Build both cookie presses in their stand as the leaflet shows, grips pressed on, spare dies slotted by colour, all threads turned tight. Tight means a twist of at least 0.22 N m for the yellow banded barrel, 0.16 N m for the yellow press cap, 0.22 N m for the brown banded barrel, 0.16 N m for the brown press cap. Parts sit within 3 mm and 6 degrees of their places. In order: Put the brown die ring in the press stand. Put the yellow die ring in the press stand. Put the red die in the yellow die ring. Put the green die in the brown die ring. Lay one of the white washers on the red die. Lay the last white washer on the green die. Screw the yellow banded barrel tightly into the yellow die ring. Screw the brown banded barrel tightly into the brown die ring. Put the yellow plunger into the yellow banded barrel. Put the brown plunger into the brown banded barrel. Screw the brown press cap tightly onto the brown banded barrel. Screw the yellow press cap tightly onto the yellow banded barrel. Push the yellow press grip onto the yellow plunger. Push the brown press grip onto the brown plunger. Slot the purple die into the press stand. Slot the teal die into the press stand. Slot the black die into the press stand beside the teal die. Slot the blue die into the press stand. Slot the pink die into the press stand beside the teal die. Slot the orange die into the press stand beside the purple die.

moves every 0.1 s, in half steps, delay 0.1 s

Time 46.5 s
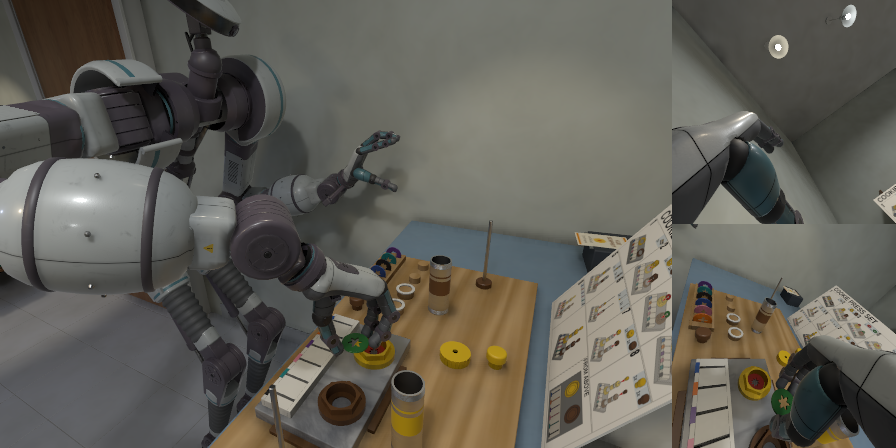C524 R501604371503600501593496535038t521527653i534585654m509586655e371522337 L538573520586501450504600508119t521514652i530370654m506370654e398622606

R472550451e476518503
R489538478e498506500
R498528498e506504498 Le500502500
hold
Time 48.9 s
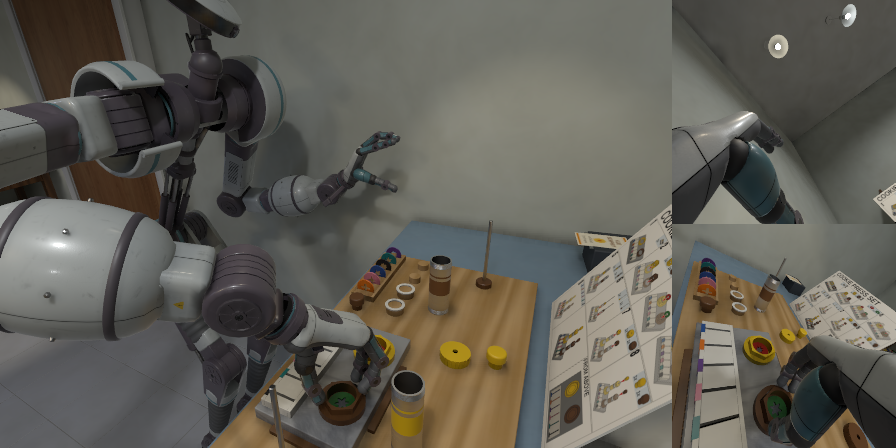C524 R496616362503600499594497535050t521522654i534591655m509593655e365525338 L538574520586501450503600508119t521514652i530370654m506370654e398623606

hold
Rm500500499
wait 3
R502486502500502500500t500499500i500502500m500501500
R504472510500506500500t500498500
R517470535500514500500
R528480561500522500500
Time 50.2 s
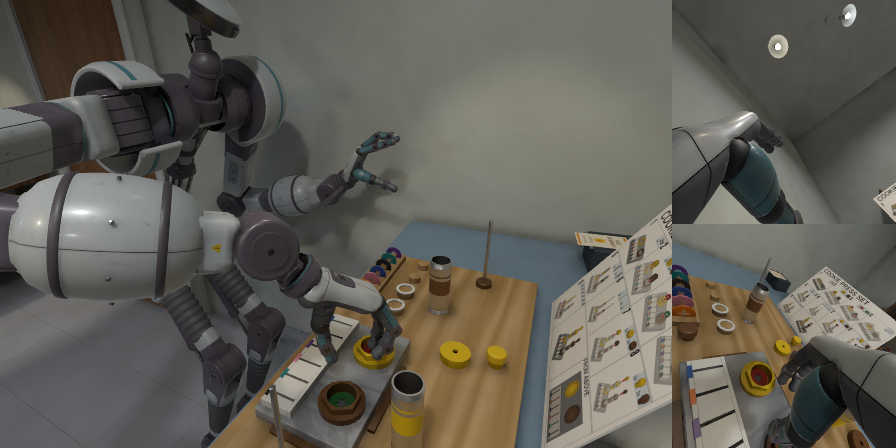C524 R503610377502600499599498515053t521521654i534595655m509594654e373525337 L538574520586501450503600508119t521514652i530370654m506370654e398623606

R546498598500536498500
R546500598500536498500e610520502
R546500598502536498500e622522511
R546500598502536498500e629520517
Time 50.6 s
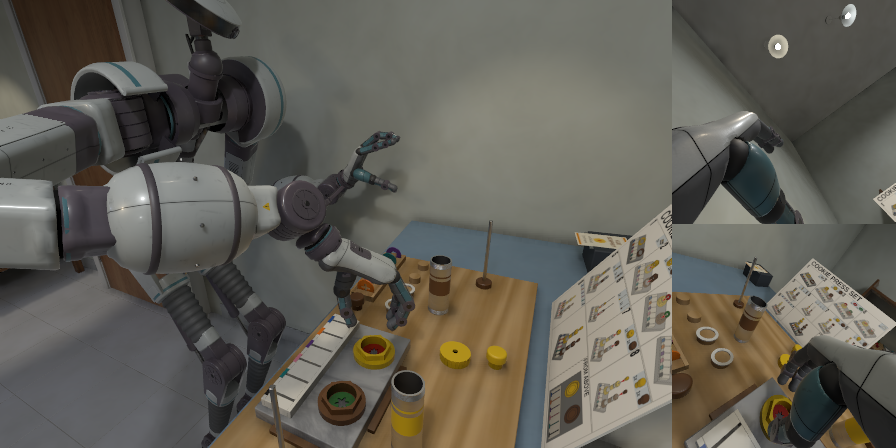C524 R512610397502600499599497490053t521521654i534595655m509594654e392529336 L538574520586501450503600508119t521514652i530370654m506370654e398623606

R544504598500536500500e641526528
R544506598500536500500e647524538
R540510590500532500500
R535514575500528500500
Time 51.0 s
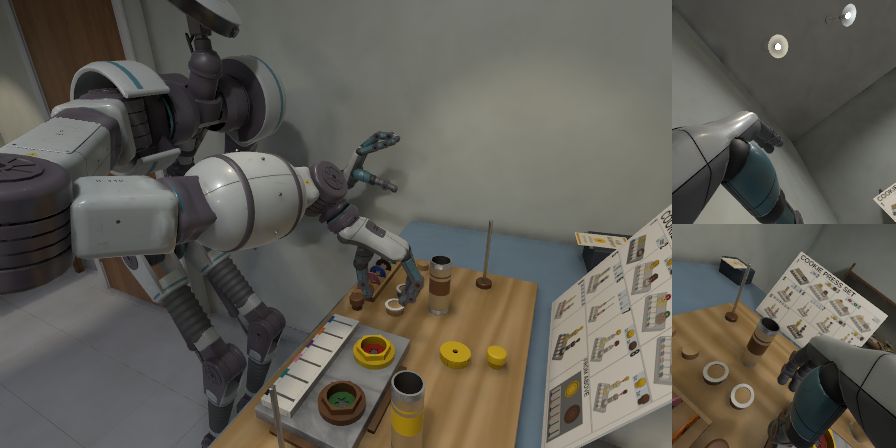C524 R521610417503600499593497465053t521521654i534595655m509594654e420534341 L538574520587501450503600508119t521514652i530370654m506370654e397623605

R520524547498520500500
R509530520
R500522504
R498510500
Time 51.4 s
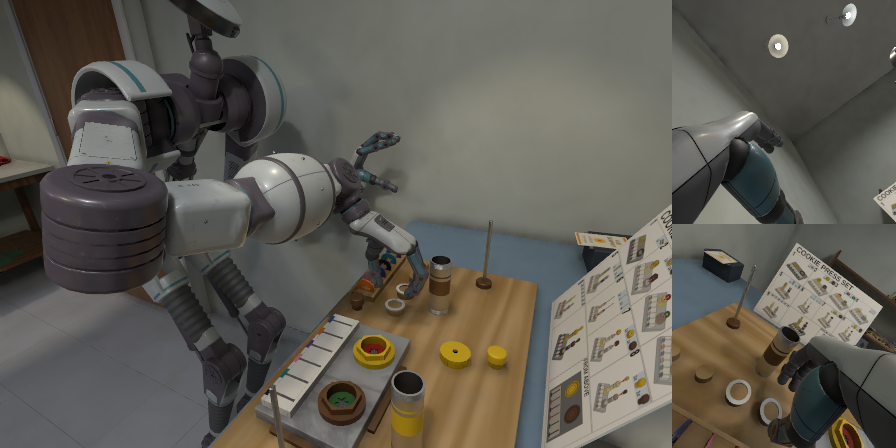C524 R526615428502600498587497451053t521521654i534595655m509594654e436540348 L538574520586501450503600508119t521514652i530370654m506370654e398623606

hold
hold
R502518498e500502500
R502536496e502512502
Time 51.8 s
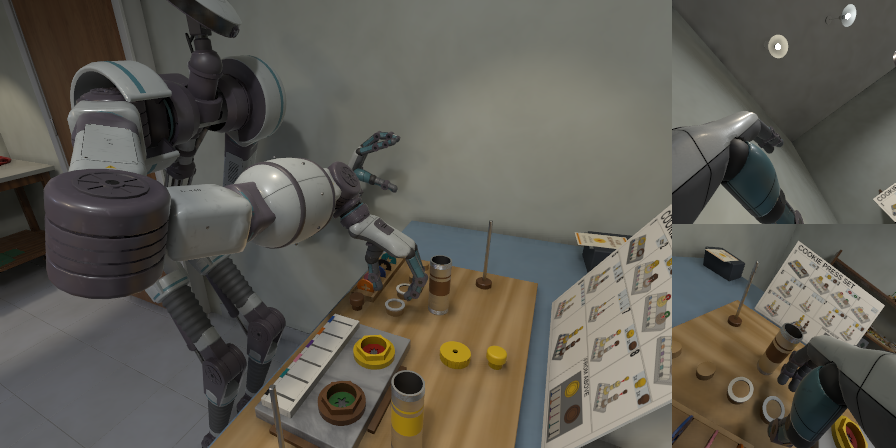C524 R526616428503600498587497452053t521521654i534595655m509594654e436541348 L538574520586501450503600508119t521514652i530370654m506370654e398623606

R502544496e502520504
R500540498t500503500i500498500m500499500e500522504
R502524500t500506500i500495500m500495500
R500514500t500506500
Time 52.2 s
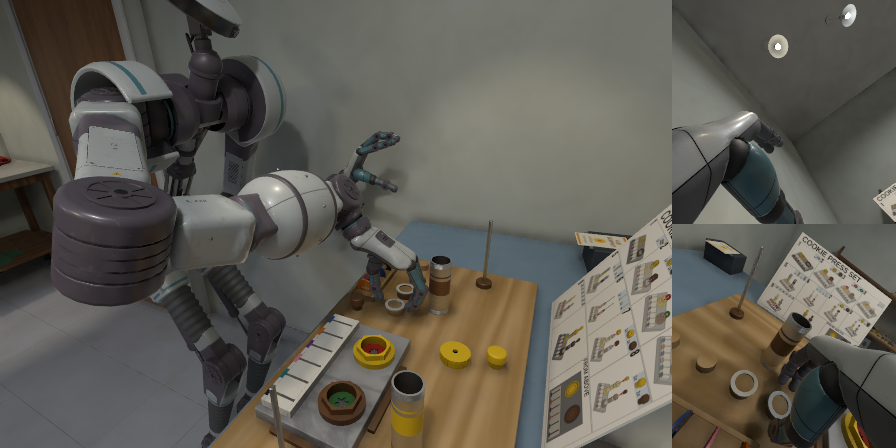C524 R526624427502600498587497452053t521522654i534594655m509594654e437544349 L538574520586501450503600508119t521514652i530370654m506370654e398623606

Rt500506500i500495500m500495500
Rt500505500i500495500m500496500
Rt500505499i500495500m500496500
Rt500500499i500495500m499500500
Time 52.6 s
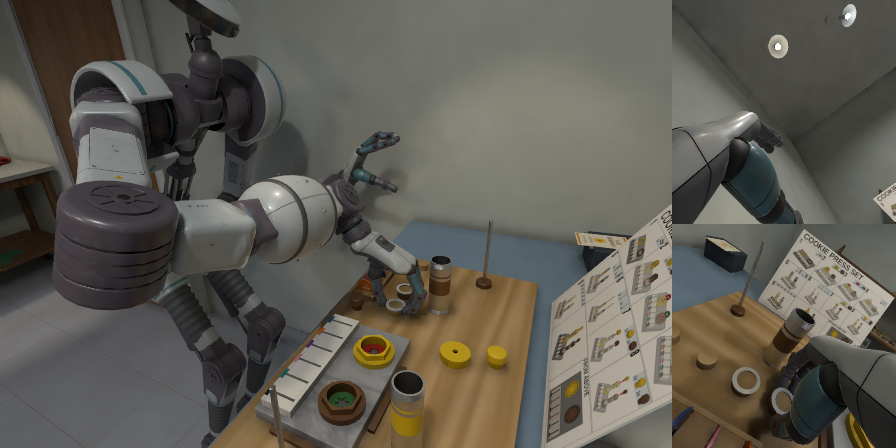C524 R526625427503600498587497452039t521528654i534588655m509588654e437545349 L538574520586501450503600508119t521514652i530370654m506370654e398623606

Rt500503499i499499500m500499500
hold
Rt501505500
Rt501504500
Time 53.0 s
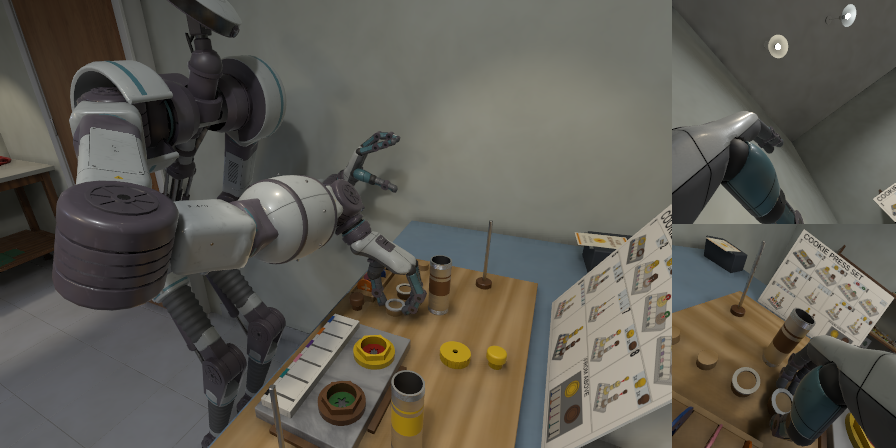C524 R526625427503600498587497452038t521529653i534587655m509588654e437545349 L538574520586501450503600508119t521514652i530370654m506370654e398623606

R500498500
R496484492500496500500
R493468482500488500500
R484460459502476500500e431460465
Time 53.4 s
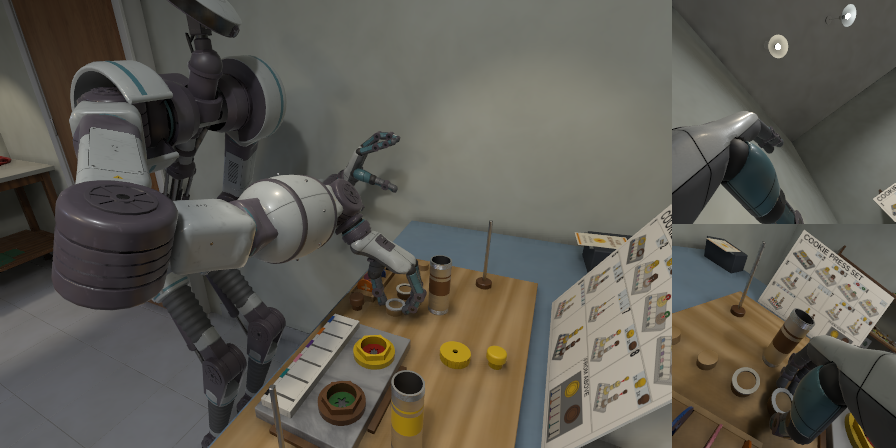C524 R526624427502600498588497452038t521529653i534587655m509588655e436545349 L538574520586501450503600508119t521514652i530370654m506370654e398623606

R474462439502466500500e404450458
R469468425502462500500e386450457
R469472425502464500500e387456465
R475476433502468500500e399464474
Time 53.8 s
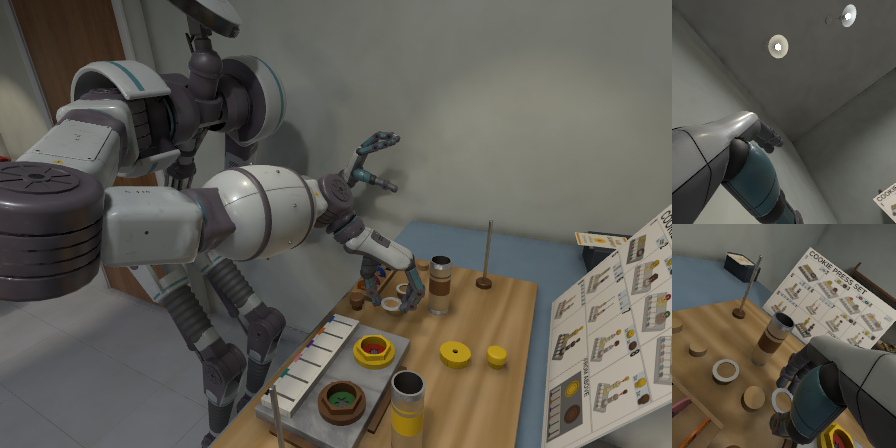C524 R522617416503600499596497472038t521529653i534587655m509588655e419536341 L538574520586501449504600508119t521514652i530370654m506370654e398623606

R478480439500470500500e415468483
R475482437500468500500e414468487
R471480427500464500500
R469484423502464502500
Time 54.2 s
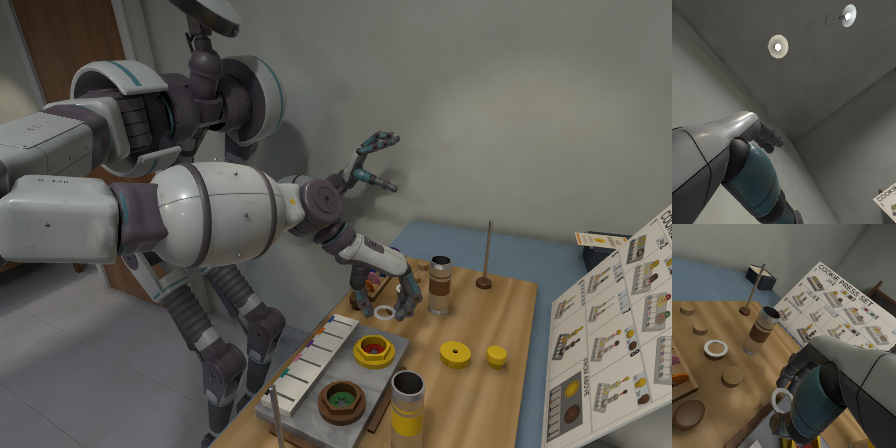C524 R517612403503600499600497495038t521529653i533587655m509588655e400529337 L538574520586501450503600508119t521514652i530370654m506370654e398623606

R473490429502466502500
R482510453502476500500
R493524478500488500500
R498524496
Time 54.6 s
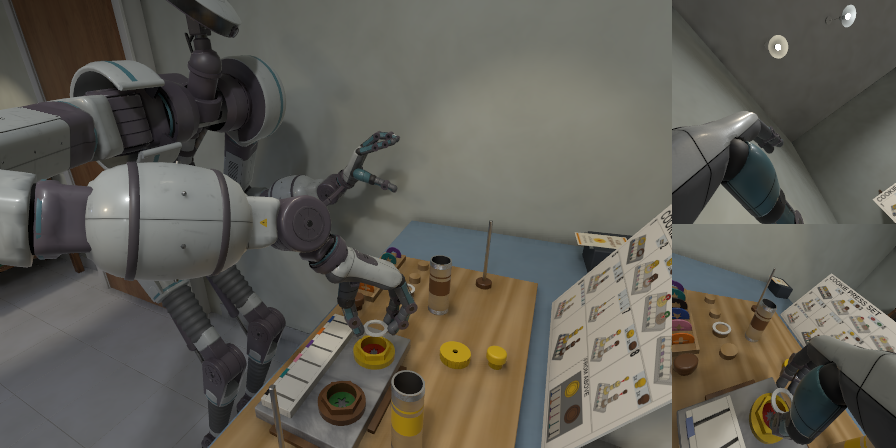C524 R511611389503600501598497517038t521529653i533587655m509588655e386524336 L538574520586501450504600508119t521514652i530370654m506370654e398623606

hold
hold
hold
hold
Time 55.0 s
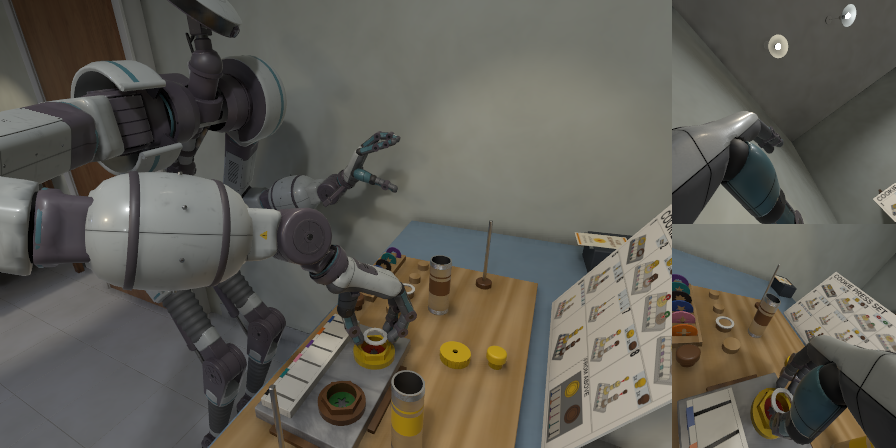C524 R511614389503600501598497519038t521529653i533587655m509588655e386525336 L538574520586501450503600508119t521514652i530370654m506370654e398623606

R498508498502500498500
R496514498502500496500e492502500
R494512498
hold
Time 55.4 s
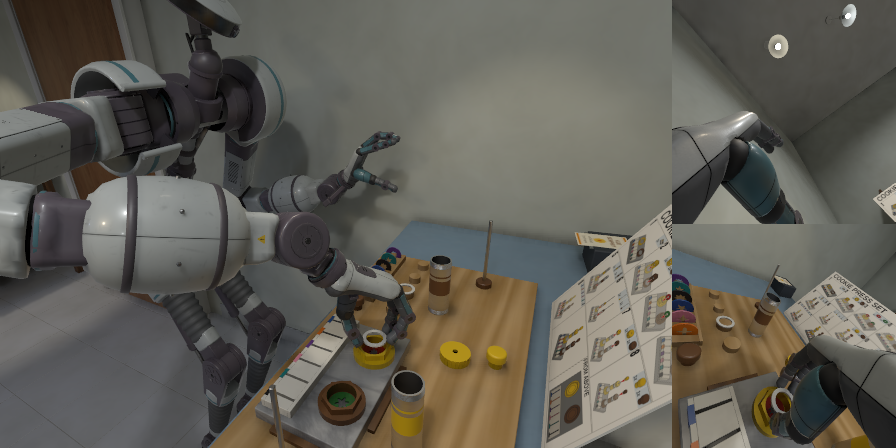C524 R511615389504600501598496519038t521529653i533587655m509588655e385526336 L538574520586501450503600508119t521514652i530370654m506370654e398623606

R500500500
hold
hold
hold
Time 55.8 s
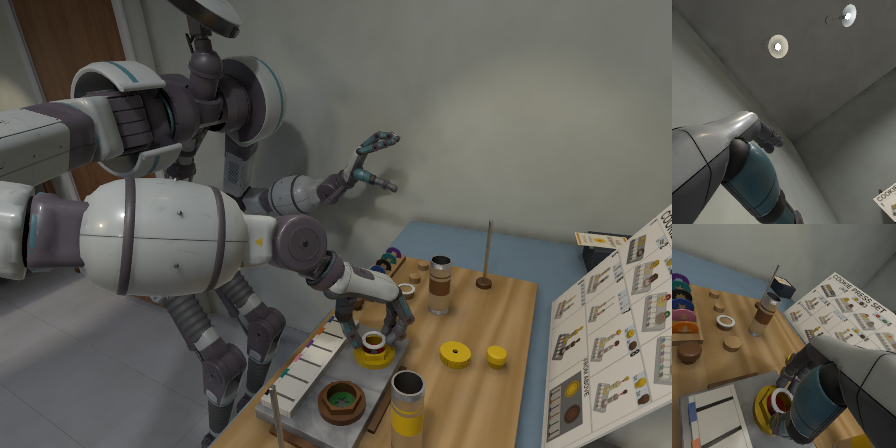C524 R511615389505600501598495519038t521529653i533587655m509588655e385526336 L538574520586501450503600508119t521514652i530370654m506370654e398623606

Rt500501500i500499500
Rt501500500i500499500m500499500
Rt500499500i500501500m500501500
hold
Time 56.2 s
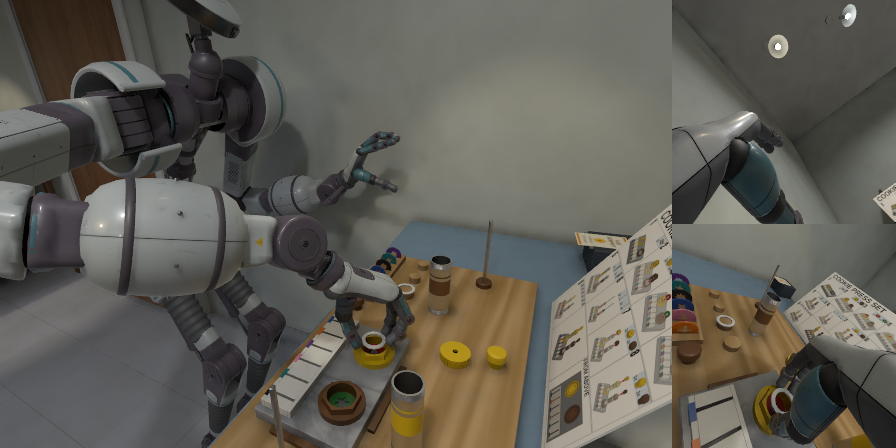C524 R511615389505600501598495519039t522528654i534587655m509588655e385526336 L538574520586501450503600508119t521514652i530370654m506370654e398623606

Rt500499500i500502500m500502500
Rt500499500i500502500m500502500
Rt500495500i500505500m500505500
Rm500504500
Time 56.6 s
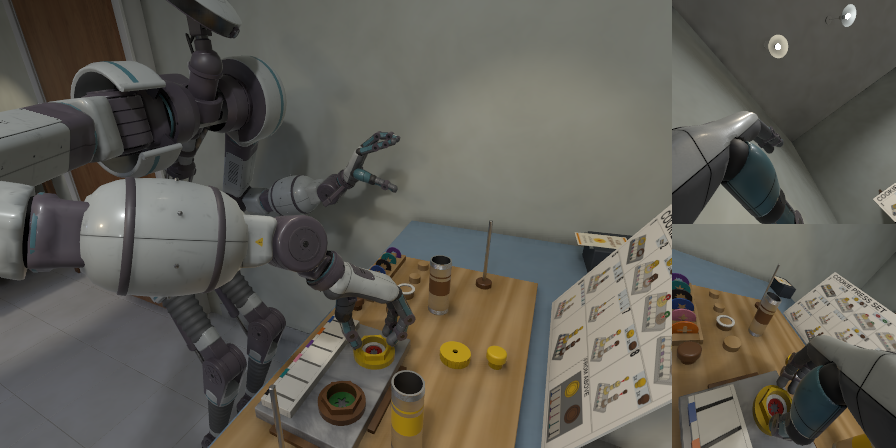C524 R511615389505600501598495519042t522527654i534590655m509590655e385526336 L538574520586501450503600508119t521514652i530370654m506370654e398623606

hold
hold
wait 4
R502482504t500498500i500501500m500501500
R506462512
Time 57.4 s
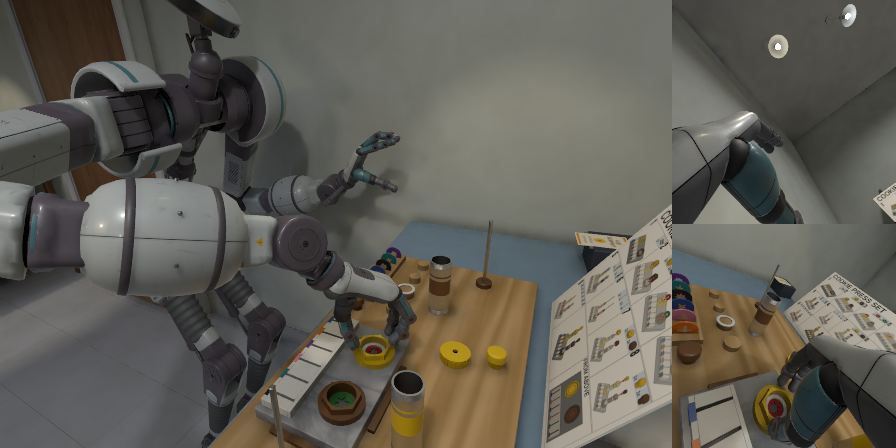C524 R511615389505600501598495519050t521523654i534593655m510594655e385526336 L538574520586501450503600508119t521514652i530370654m506370654e398623606

R518452539
R531456567e556482502
R540462588
R544466594
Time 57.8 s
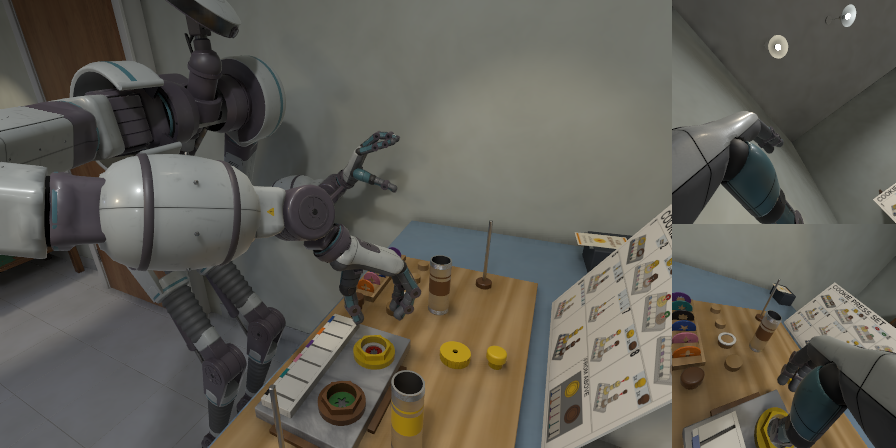C524 R515606398505600502598495519053t521521654i534594655m510595655e390523336 L538573520586501450504600508119t521514652i530370654m506370654e398623606

R542470596e592492512
R540466594500500500500e593484516
R540466594e597484522
R542468594
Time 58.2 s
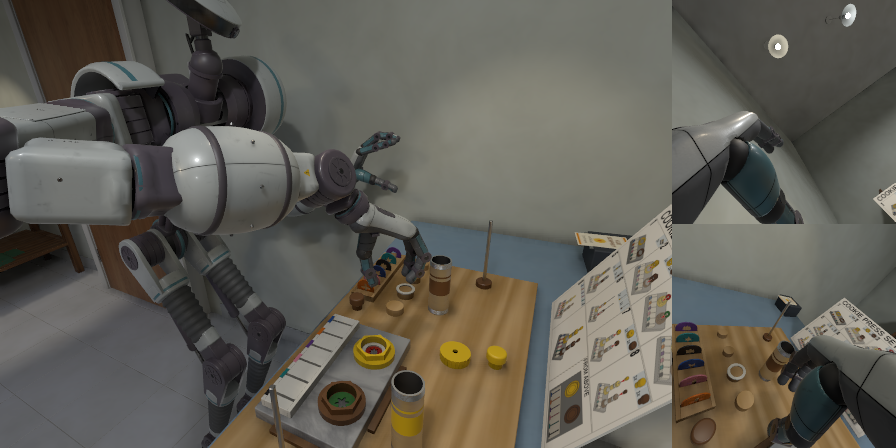C524 R523600417504600501598496518053t521521654i534594655m510595655e408521338 L538574520586501450503600508119t521514652i530370654m506370654e398623606

R542472596
R542480592500500500500e595492532
R535512577e587506534
R526544559
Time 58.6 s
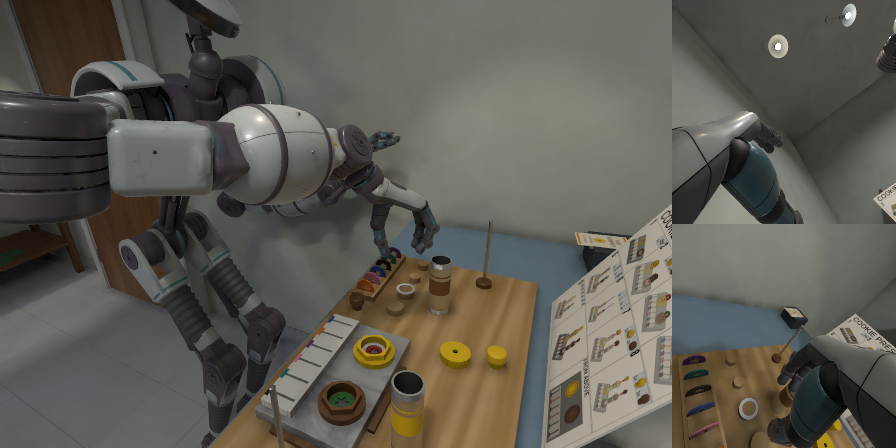C524 R532595436504600501598496518053t521521654i534594655m510595655e428519344 L538574520587501450503600508119t521514652i530370654m506370654e397623606

R513580533500500502500
R506590512e522560509
R500582500e508552504
R498558500e502536502
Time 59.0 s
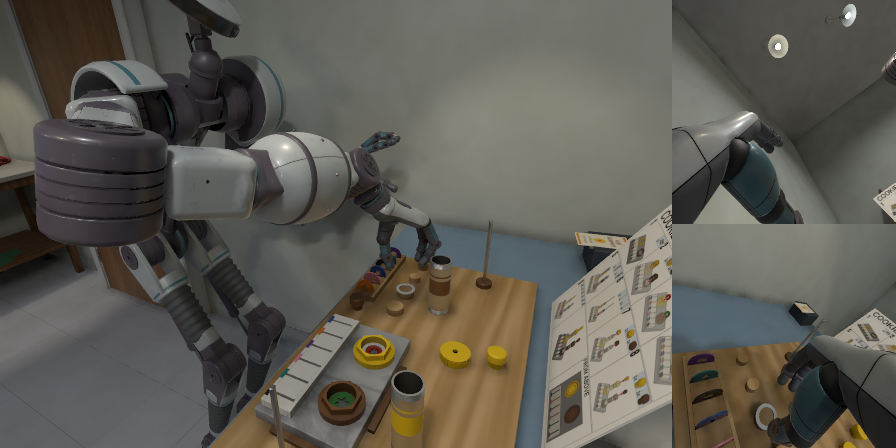C524 R535610442502600501598498518053t521521654i534594655m510595655e439527348 L538574520586501450503600508119t521514652i530370654m506370654e397623606

R498530500
hold
hold
hold
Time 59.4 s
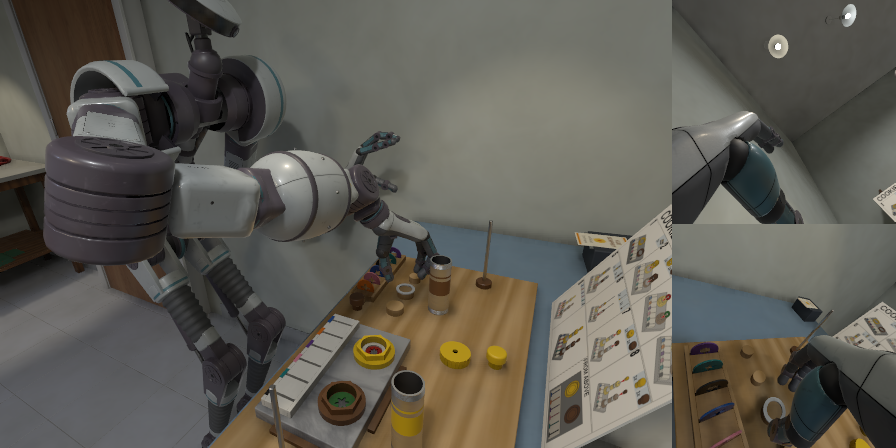C524 R534616442503600501598497518053t521521654i534594655m510595655e439532349 L538574520586501450503600508119t521514652i530370654m506370654e398623606

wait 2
R502518498
R504536498
R504546498
R502538498t500503500i500497500m500497500e504522504
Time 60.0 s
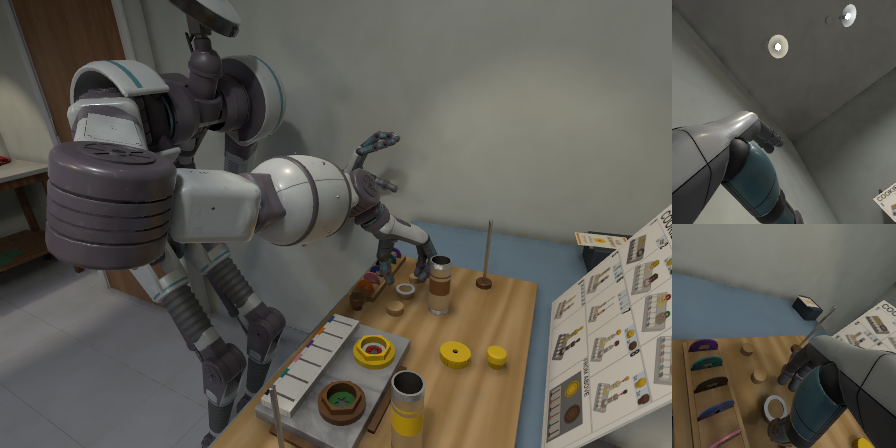C524 R535619442503600501598497518053t521521654i534594655m510595655e439534349 L538574520586501450503600508119t521514652i530370654m506370654e397623606

R500526498t500506500i500494500m500494500e502512502
R498514500i500494500
Rt500505500i500493500m500494500
Rt500505500i500493500m500494500
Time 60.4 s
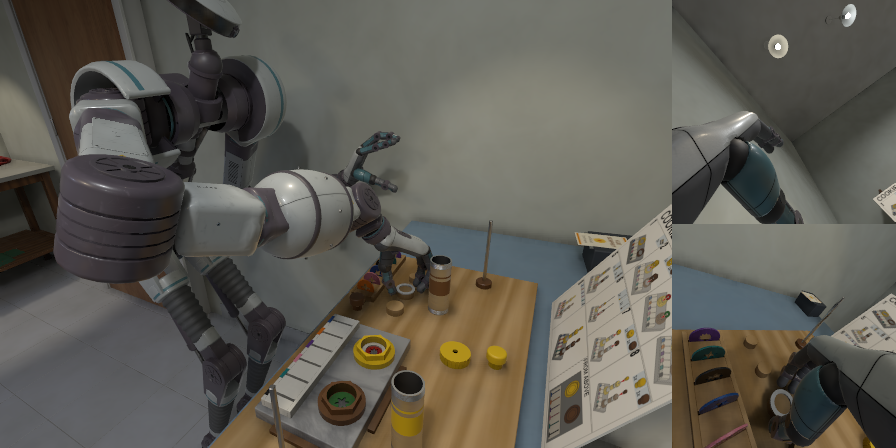C524 R535625442503600501598497518043t521526654i534589655m510590655e440538350 L538574520586501450503600508119t521514652i530370654m506370654e398623606

Rt500505500i500493500m500494500
Rt500501499i500498499m500499499
Rt500503499i500498499m499499499
Rt500504499
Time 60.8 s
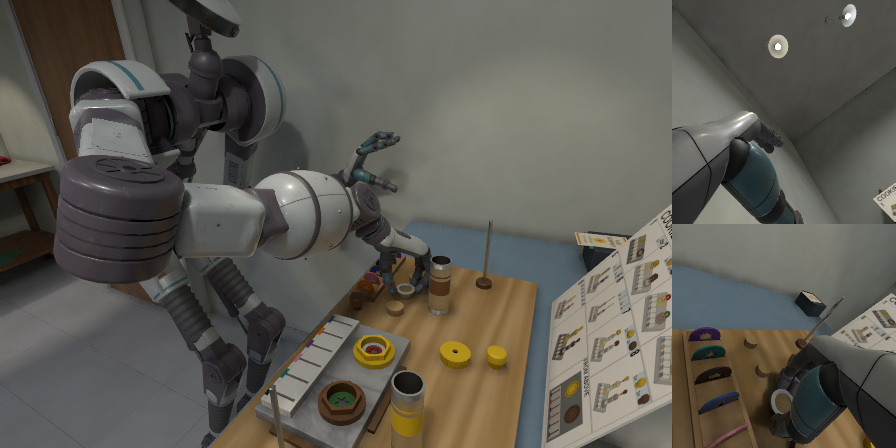C524 R535625442503600501598497518037t521527654i534584655m510585655e440538350 L538574520586501450503600508119t521514652i530370654m506370654e398623606

hold
hold
R500476500500498500500
R500446500
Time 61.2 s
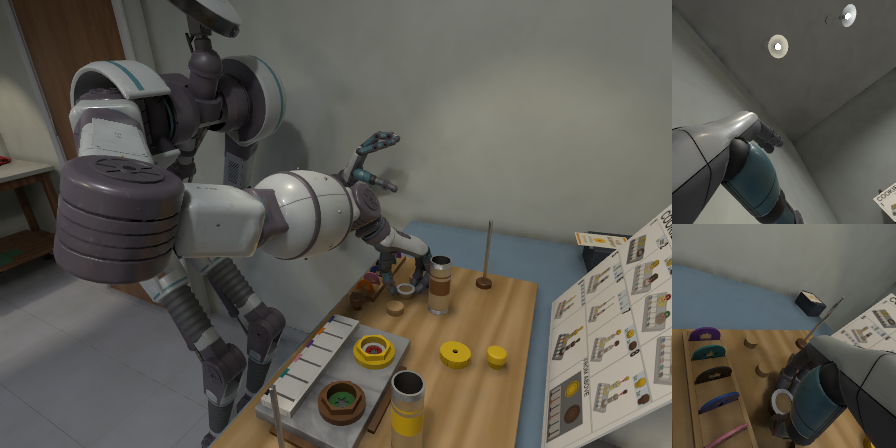C524 R535625442503600501598497518037t521528653i534584655m509586654e440538350 L538574520586501450503600508119t521514652i530370654m506370654e398623606

R502414500500498500500e496440494
R500398500500496500500e492428494
R500388498500494500500e488418494
R494392488500494500500e478426493
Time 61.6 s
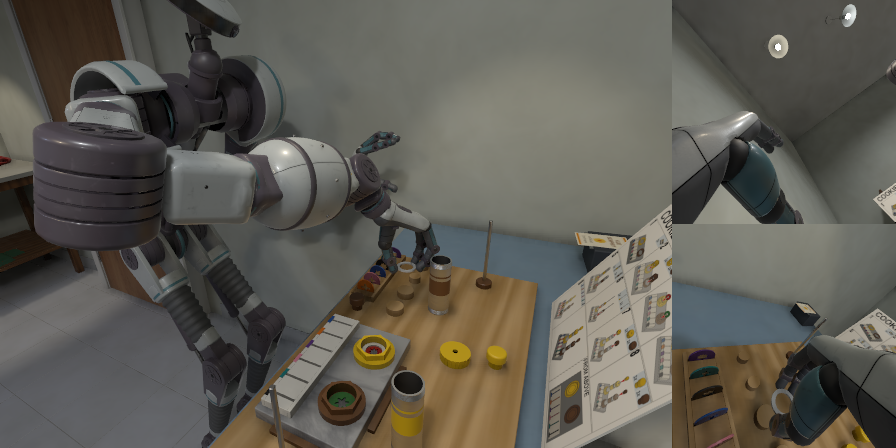C524 R535607442503600501598497521037t521528653i534584655m509586654e438528348 L538574520586501450504600508119t521514652i530370654m506370654e398623606

R483416465e451442480
R471442437500496500500e425460473
R459480414500496502500e407486466
R452508404500496502500e397502466
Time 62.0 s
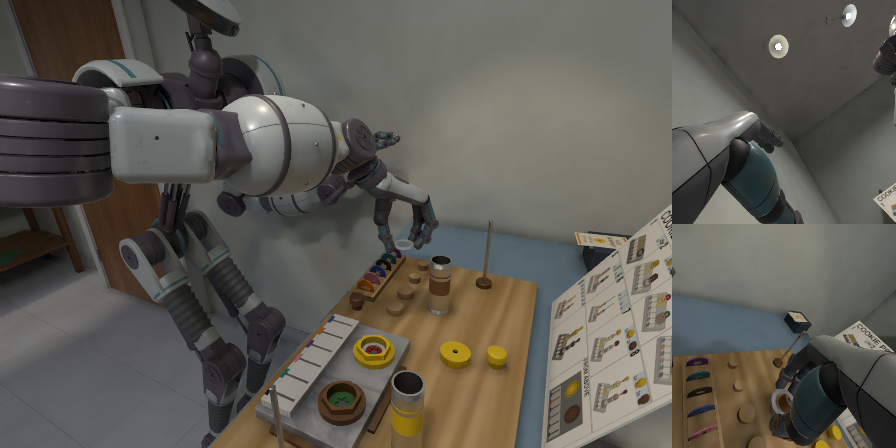C524 R531592433504600501597496524037t521528653i534584655m509586654e429515345 L538574520586501450503600508119t521514652i530370654m506370654e398622606

R450526400502496502500e393510470
R454520400500494500500e391506474
R452524400e399512482
R452524400500496502500e402512486
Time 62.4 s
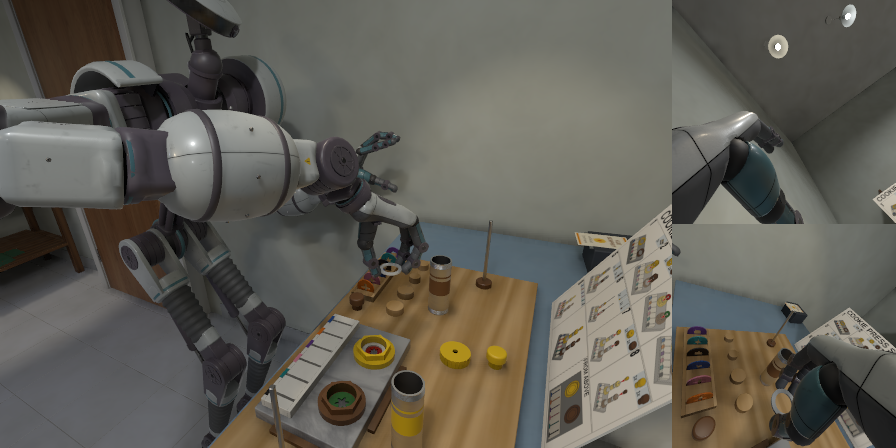C524 R521596413504600501596496528037t521528653i534584655m509586654e407517338 L538574520586501449503600508119t521514652i530370654m506370654e398623606

R452522398500496502500e402508490
R450526400500494502500e408510494
R454520400500494500500e412510498
R452526402e418512501
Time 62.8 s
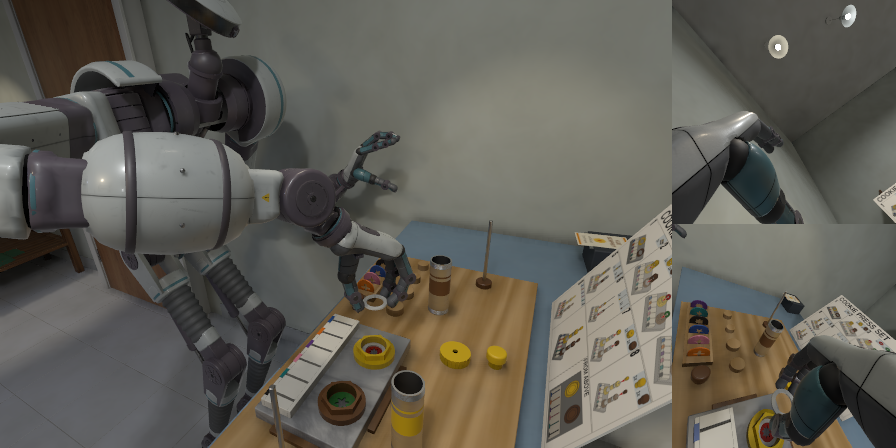C524 R511600392503600501595497531037t521528653i534584655m509586654e387519336 L538574520586501449503600508119t521514652i530370654m506370654e398623606

R454520400500496500500e426514505
R450526402500496502500e428514505
R454526404500496500500
R457538414500496502500
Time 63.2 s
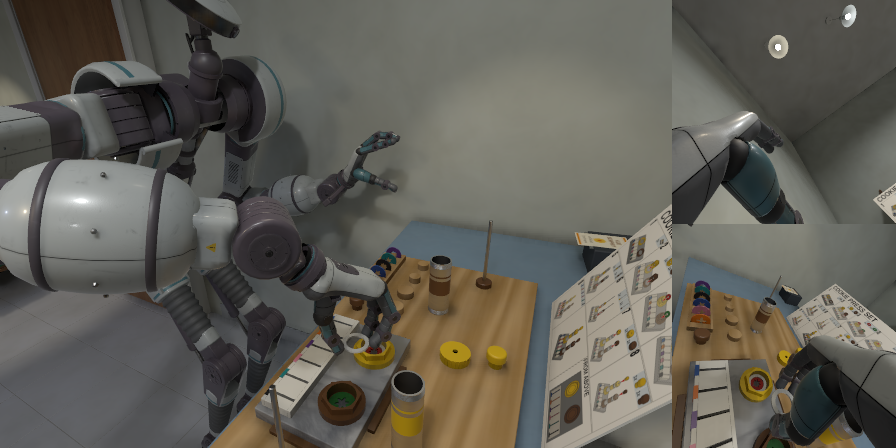C524 R501605372503600502594496533037t521528653i534584655m509586654e371522337 L538574520586501450503600508119t521514652i530370654m506370654e398623606

R472538443
R487542473498498500500
R498528494498498500500
hold
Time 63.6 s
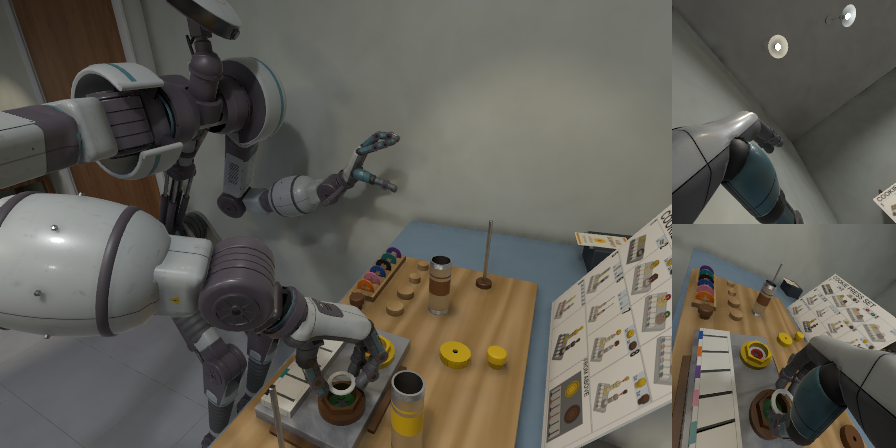C524 R496613362504600501593496535037t521528653i534584655m509586654e364526338 L538574520586501450503600508119t521514652i530370654m506370654e398624606

hold
hold
R500508502500500502500
R498514502
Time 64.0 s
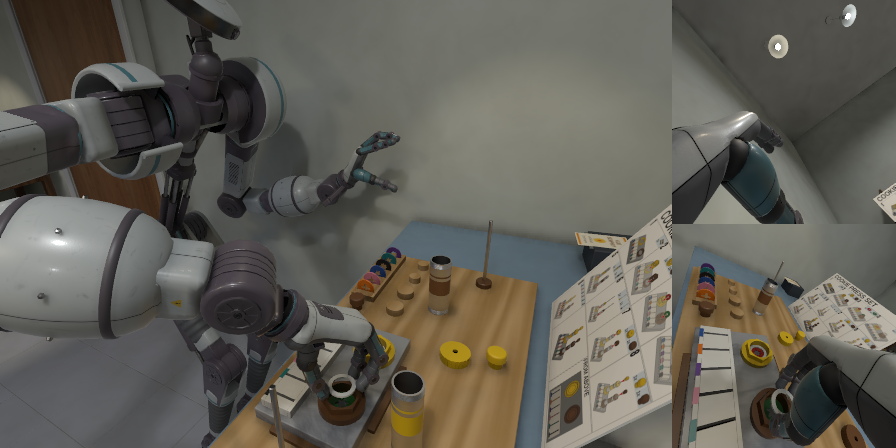C524 R496614362503600501593497536037t521528653i534584655m509586654e365526338 L538574520586501450503600508119t521514652i530370654m506370654e398624606

hold
R500504500
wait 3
Rt500502500i500499500m500499500
Rt501500500i500499500m500499500
Rt500499500i500501500m500501500
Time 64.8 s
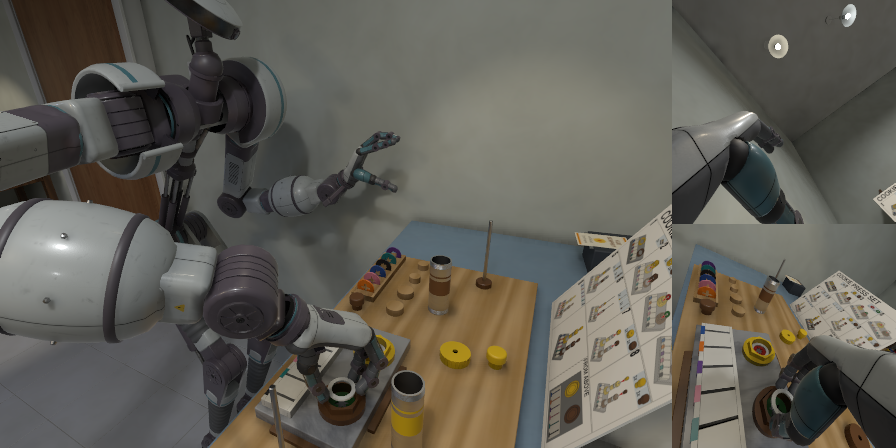C524 R496616362502600501593497536037t521528653i534584655m509586655e366526338 L538574520586501450503600508119t521514652i530370654m506370654e398624606

Rt500499500
Rt500499500i500502500m500502500
Rt500499500i500502500m500502500
Rt500495500i500505500m500505500
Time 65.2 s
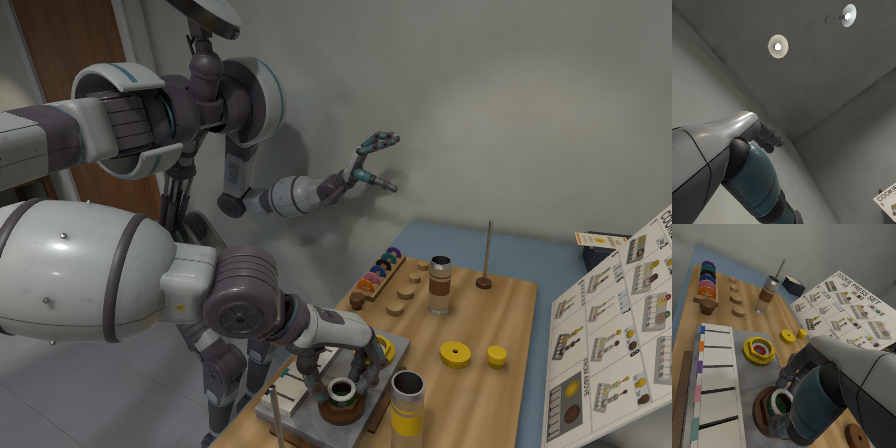C524 R496616362502600501593497536040t521526653i534585655m509587655e366526338 L538574520586501450503600508119t521514652i530370654m506370654e398624606

Ri500507500m500506500
Rt500497500
hold
hold
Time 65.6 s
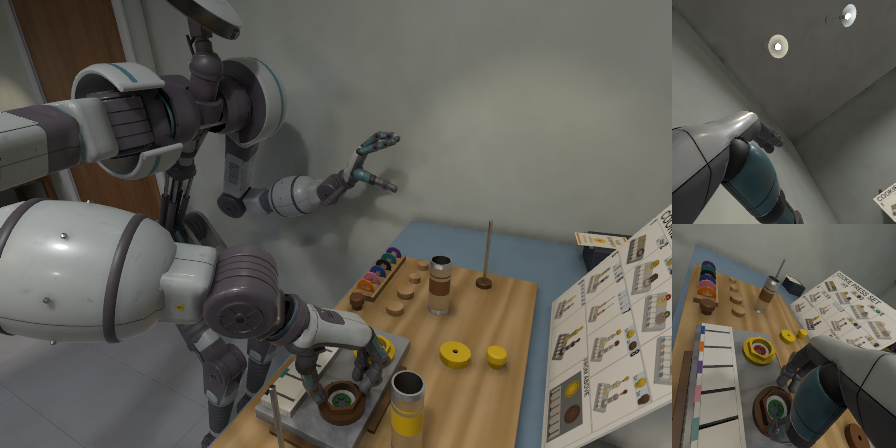C524 R496616362502600501593497536050t521522653i534592655m509593655e366526338 L538574520586501450503600508119t521514652i530370654m506370654e398624606

Ri499500500
Rt500501500
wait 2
R500484500500496500500t500497500i500503500m500502500e504488500
R502468498500490500500t500497500e504484500
R506460496500478502500e512488498
R508468494500468502500
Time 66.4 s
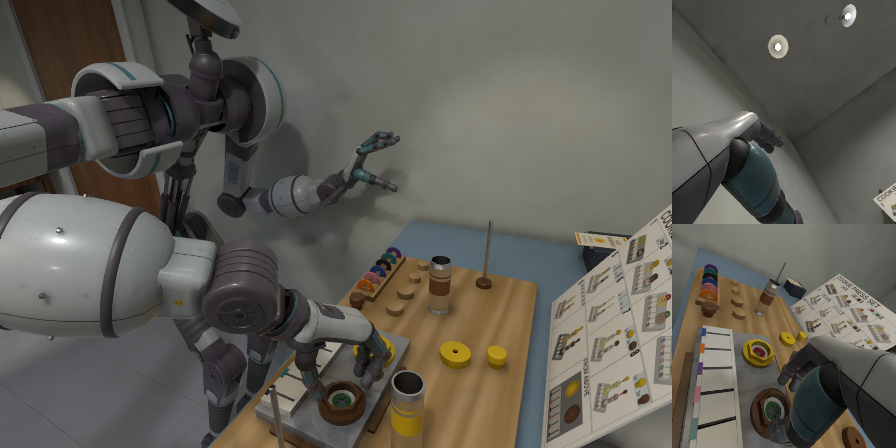C524 R496612362503600501592497539054t521521653i533595655m509595655e366524338 L538573520586501450504600508119t521514652i530370654m506370654e398623606

R514470493500462502500
R516472489500462500500
R520472489500462500500
R521472487500464502500
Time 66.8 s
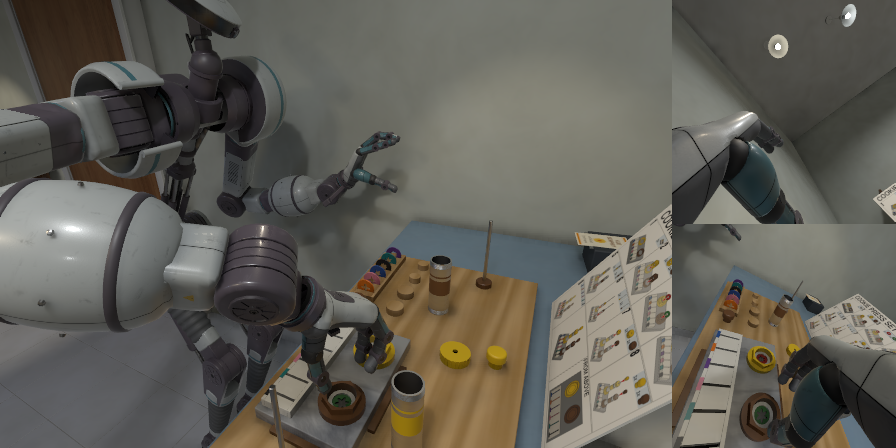C524 R498606360502600501580498560055t521520653i533596655m509596655e371524337 L538574520586501450503600508119t521514652i530370654m506370654e398623606

R523476487500464502500
R523478485500462502500e558494496
R525478485500462502500e560490498 Le500498502
R525476487500464500500e558490500
